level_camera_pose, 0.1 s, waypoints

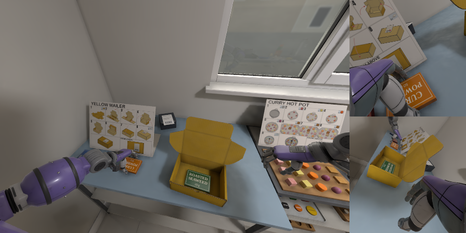R 408 455 252, 0 100 1, -84 0 55, 42, tips 15 18 124, 21 75 125, 4 75 126, -13 76 122. L -243 601 357, 14 99 -1, -26 3 -96, 73, tips 15 -3 124, 21 -91 125, 4 -91 125, -13 -90 122. Base. Camera 1396, 0 60 80, 100 0 0
R602614313500600501416500555042t500500500i500500500m500500500r500500500 L439650339514599499474503404073t500500500i500500500m500500500r500500500 B500500500

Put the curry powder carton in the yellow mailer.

R602614313500600501416499554042r500499500 L439650339514599499473503404057t500489500i500506500m500503500r500502500 B500501500
